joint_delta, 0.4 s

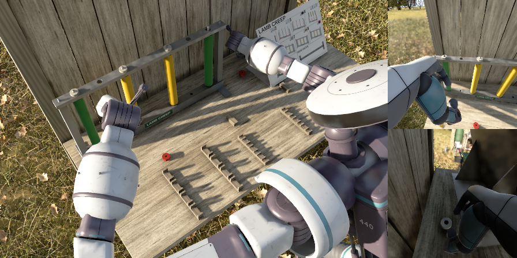R joints 84 25 -48 49 8 -92 130, 953 -450 37, 36 -12 -93, -32 -95 0, 23, tips 24 28 133, 25 89 135, 9 54 93. L joints 108 86 -63 127 73 -67 79, 641 362 434, 20 -42 -88, -91 -42 0, 22, tips 24 -28 134, 25 -87 135, 9 -54 93. Torso joints 424. Base. Camera -106 581 1326, 51 -32 -80, -57 -82 -4

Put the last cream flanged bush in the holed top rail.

R519469498406490560494501t500500501i500501500m500500500 L500500500501500500500500t500500500i500500500m500500500 B500500500
